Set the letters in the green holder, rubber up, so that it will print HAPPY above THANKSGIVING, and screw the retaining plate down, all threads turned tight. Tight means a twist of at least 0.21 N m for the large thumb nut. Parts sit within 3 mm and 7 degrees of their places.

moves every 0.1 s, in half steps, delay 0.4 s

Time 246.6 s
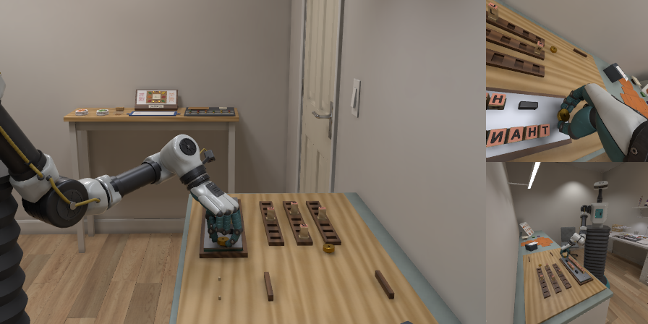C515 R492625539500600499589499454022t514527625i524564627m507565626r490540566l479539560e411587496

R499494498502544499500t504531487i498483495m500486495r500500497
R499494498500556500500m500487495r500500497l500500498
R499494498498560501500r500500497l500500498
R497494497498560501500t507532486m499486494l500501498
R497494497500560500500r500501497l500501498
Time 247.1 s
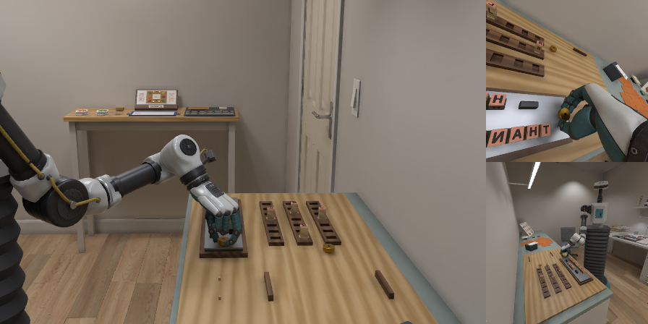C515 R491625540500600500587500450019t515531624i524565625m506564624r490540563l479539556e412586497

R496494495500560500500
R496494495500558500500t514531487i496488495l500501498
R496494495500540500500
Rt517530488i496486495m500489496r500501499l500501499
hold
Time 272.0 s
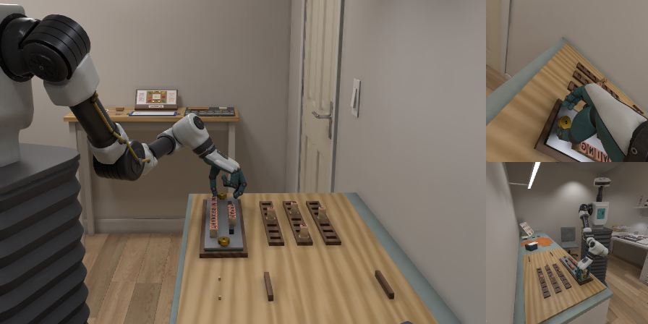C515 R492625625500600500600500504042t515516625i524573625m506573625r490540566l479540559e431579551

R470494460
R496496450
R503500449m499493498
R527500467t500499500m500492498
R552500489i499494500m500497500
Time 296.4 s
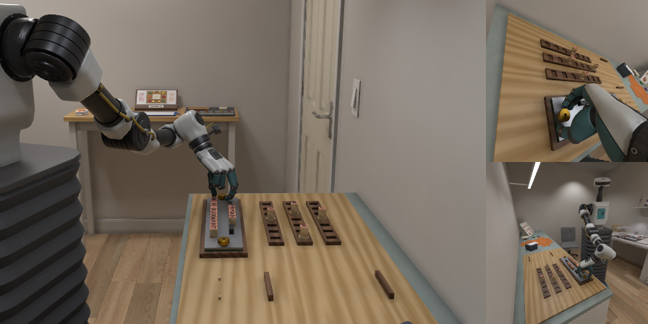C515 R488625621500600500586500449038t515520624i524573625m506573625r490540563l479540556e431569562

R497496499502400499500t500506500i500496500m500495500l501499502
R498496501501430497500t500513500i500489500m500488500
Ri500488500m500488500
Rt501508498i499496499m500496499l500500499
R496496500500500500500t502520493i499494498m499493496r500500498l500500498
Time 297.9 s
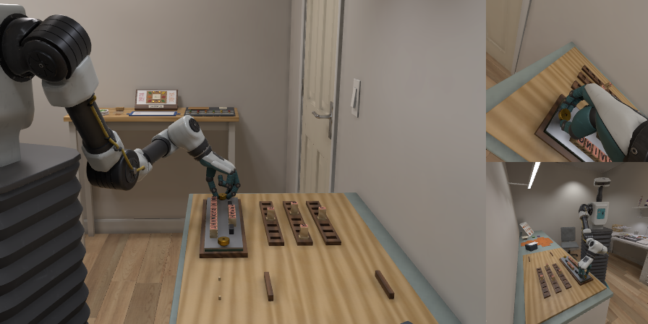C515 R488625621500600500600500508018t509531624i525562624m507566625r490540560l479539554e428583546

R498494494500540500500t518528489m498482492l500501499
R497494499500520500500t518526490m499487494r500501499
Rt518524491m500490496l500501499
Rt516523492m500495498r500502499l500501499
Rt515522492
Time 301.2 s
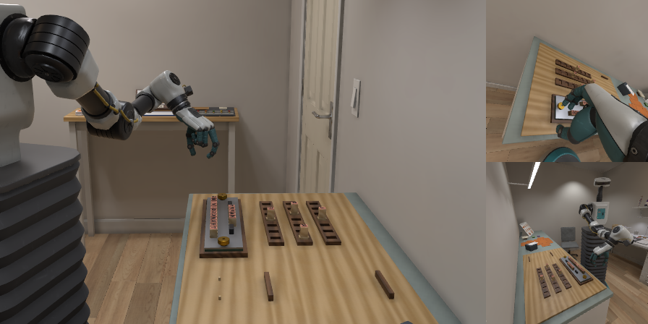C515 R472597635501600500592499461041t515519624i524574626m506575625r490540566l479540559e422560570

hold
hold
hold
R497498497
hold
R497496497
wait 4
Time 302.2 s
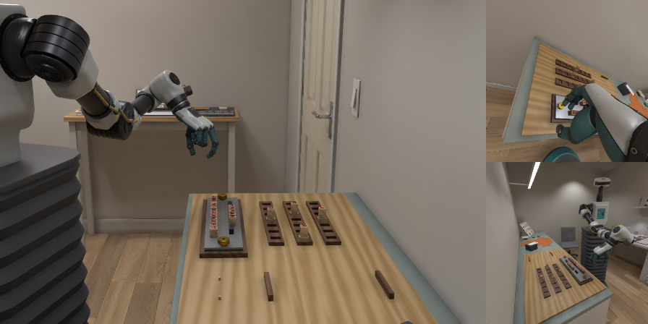C515 R472597635501600500592500462041t515519624i524574626m506575625r490540566l479540559e422560570

hold
hold
hold
hold
hold
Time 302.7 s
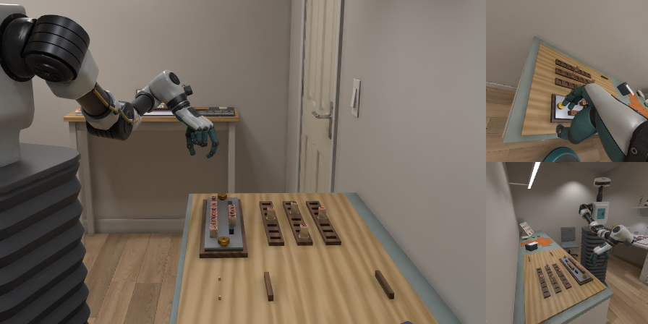C515 R472597635501600500592500462041t515519624i524574626m506575625r490540566l479540559e422560570

hold
hold
hold
hold
hold
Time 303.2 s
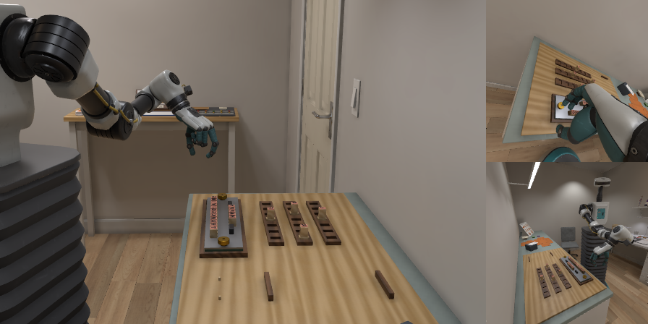C515 R472597635501600500592500462041t515519624i524574626m506575625r490540566l479540559e422560570

done
